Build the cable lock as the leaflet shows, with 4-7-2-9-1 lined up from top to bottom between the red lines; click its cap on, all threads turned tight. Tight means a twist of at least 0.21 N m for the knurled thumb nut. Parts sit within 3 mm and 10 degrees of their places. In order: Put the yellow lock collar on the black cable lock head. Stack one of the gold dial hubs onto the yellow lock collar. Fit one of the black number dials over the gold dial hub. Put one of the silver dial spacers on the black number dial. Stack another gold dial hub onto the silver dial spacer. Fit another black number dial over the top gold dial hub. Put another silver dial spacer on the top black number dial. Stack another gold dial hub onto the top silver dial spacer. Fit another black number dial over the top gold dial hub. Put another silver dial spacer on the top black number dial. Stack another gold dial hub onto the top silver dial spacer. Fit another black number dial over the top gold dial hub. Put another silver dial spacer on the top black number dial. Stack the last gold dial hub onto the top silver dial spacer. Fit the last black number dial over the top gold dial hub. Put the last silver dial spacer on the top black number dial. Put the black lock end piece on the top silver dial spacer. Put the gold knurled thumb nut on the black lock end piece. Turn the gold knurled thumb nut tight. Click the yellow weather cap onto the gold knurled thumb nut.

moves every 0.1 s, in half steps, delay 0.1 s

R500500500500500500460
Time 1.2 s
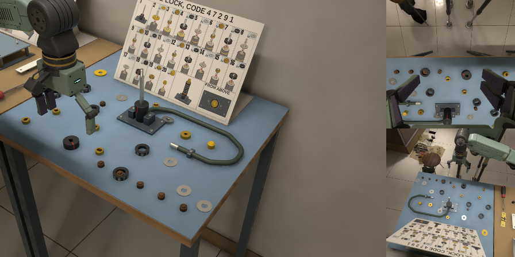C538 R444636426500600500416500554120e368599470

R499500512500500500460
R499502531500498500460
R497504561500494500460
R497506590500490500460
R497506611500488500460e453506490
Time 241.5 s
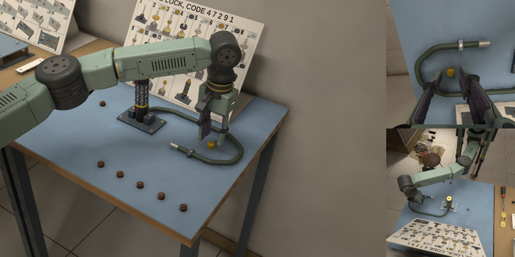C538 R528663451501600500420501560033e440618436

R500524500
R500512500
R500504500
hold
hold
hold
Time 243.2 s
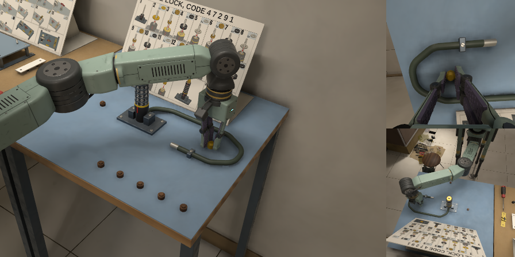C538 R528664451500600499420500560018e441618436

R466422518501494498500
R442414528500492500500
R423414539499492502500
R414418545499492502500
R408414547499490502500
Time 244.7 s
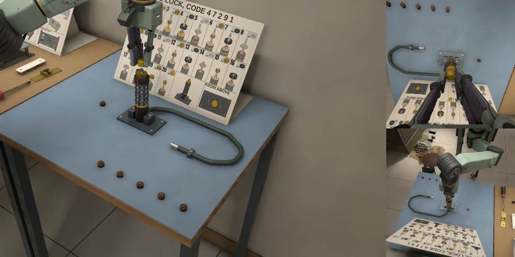C538 R480621476500600499412500547018e403598448

hold
hold
R500510500
R500520500503498499500
R500522500
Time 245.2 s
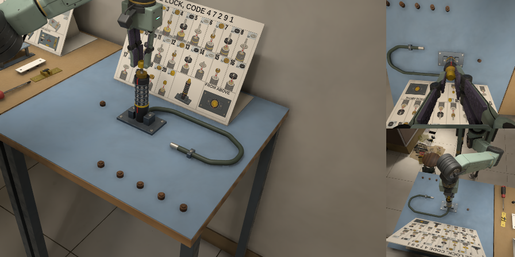C538 R480623476500600500411500546018e402599449

R500516500500500500500
R502514501
R500512500
R500512500
R500516500
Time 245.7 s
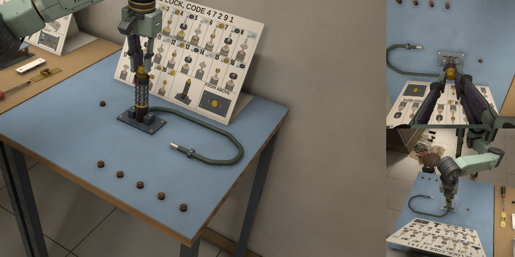C538 R480625476500600501411500546018e401600450

R500516500
hold
hold
R500504500
R500494500
R500492500
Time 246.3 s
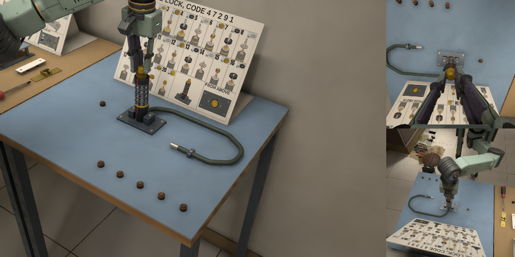C538 R480625476500600500411500546018e401600450

hold
hold
R500494500500500500540
R500496500500500500540
R500500500500500500540
R500502500500500500540
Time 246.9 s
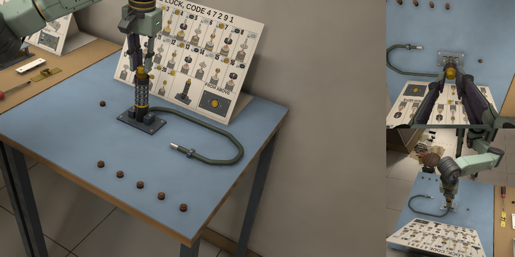C538 R480625476500600500411500546029e401600450

R500488500500500500540
R498470499501500498540
R496466495504500498540
R492470487509502497540
R481482468517504492540
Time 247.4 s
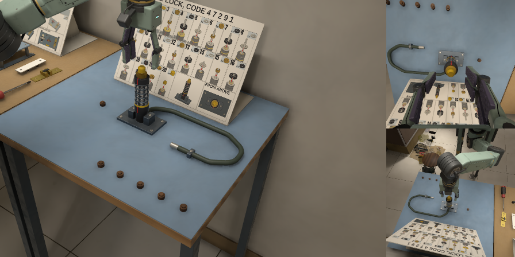C538 R479619475501600502411500546073e400596448

R469498450523504487540
R460516441530506481534
R458532438533508479500e394516510
R463540444530506481500
R471540454523506484500
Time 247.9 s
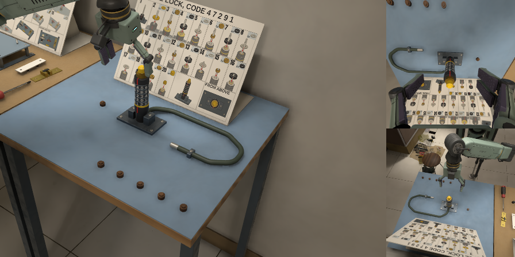C538 R470622461517594528414500551117e374598451

R481530468514504490500
R487522479508502496500
R495510489
hold
hold
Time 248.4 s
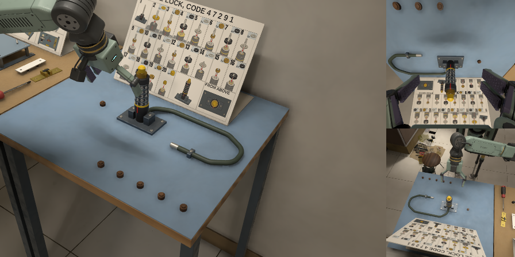C538 R466628454524590538415500553120e368600451

hold
hold
hold
hold
hold
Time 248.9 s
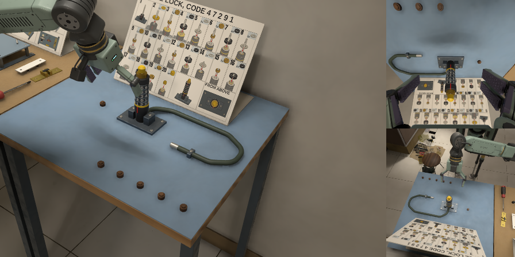C538 R466628454523590537415500553120e368600451

hold
hold
hold
hold
hold
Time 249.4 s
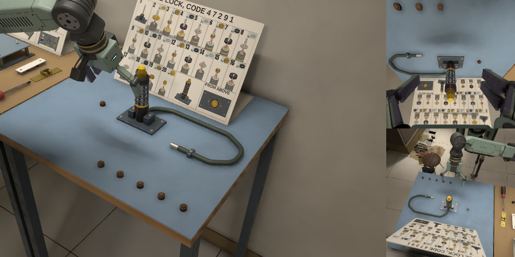C538 R466628455523590537415500553120e368600451

done
